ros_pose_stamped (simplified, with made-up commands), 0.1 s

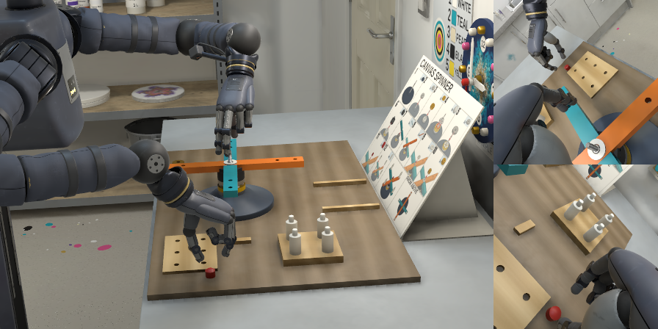R 398 -374 910, 0 0 -100, 96 27 0, 19, tips 15 23 124, 15 70 125, 6 44 75, -10 40 67, -22 39 59. L 444 -57 1008, -3 -3 -100, 24 97 -4, 96, tips 15 12 123, 24 -106 124, 6 -107 125, -10 -40 66, -22 -39 60. Base. Camera 409 -1687 1569, 4 93 -35, 100 -6 -4
right_pose: {position: {x: 0.3975, y: -0.3743, z: 0.9104}, orientation: {x: 0.602, y: 0.798, z: 0.001, w: 0.002}}
right_gripper: {position: 0.0187}
right_thumb: {thumb_x: 0.0151, thumb_y: 0.0233, thumb_z: 0.1241}
right_index: {index_x: 0.0154, index_y: 0.0703, index_z: 0.1255}
right_middle: {middle_x: 0.0063, middle_y: 0.0437, middle_z: 0.0747}
right_ring: {ring_x: -0.0097, ring_y: 0.0404, ring_z: 0.0665}
right_little: {little_x: -0.0217, little_y: 0.0392, little_z: 0.0592}
left_pose: {position: {x: 0.4436, y: -0.0572, z: 1.0076}, orientation: {x: -0.122, y: -0.992, z: 0.017, w: 0.013}}
left_gripper: {position: 0.0960}
left_thumb: {thumb_x: 0.0150, thumb_y: 0.0122, thumb_z: 0.1229}
left_index: {index_x: 0.0240, index_y: -0.1062, index_z: 0.1241}
left_middle: {middle_x: 0.0059, middle_y: -0.1065, middle_z: 0.1252}
left_ring: {ring_x: -0.0098, ring_y: -0.0404, ring_z: 0.0655}
left_little: {little_x: -0.0217, little_y: -0.0387, little_z: 0.0596}
base: {forward: 0.0000, left: 0.0000, turn_left: 0.000}

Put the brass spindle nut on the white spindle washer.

right_pose: {position: {x: 0.3975, y: -0.3742, z: 0.9104}, orientation: {x: 0.602, y: 0.798, z: 0.001, w: 0.002}}
right_thumb: {thumb_x: 0.0149, thumb_y: 0.0227, thumb_z: 0.1245}
right_index: {index_x: 0.0150, index_y: 0.0701, index_z: 0.1257}
right_middle: {middle_x: 0.0055, middle_y: 0.0437, middle_z: 0.0742}
right_ring: {ring_x: -0.0097, ring_y: 0.0404, ring_z: 0.0668}
right_little: {little_x: -0.0215, little_y: 0.0392, little_z: 0.0592}
left_pose: {position: {x: 0.4408, y: -0.0508, z: 1.0115}, orientation: {x: -0.122, y: -0.992, z: 0.017, w: 0.013}}
left_gripper: {position: 0.0877}
left_thumb: {thumb_x: 0.0150, thumb_y: -0.0008, thumb_z: 0.1239}
left_index: {index_x: 0.0240, index_y: -0.0942, index_z: 0.1251}
left_middle: {middle_x: 0.0059, middle_y: -0.0975, middle_z: 0.1252}
left_ring: {ring_x: -0.0099, ring_y: -0.0410, ring_z: 0.0650}
left_little: {little_x: -0.0215, little_y: -0.0386, little_z: 0.0598}
base: {forward: -0.0001, left: 0.0000, turn_left: 0.000}
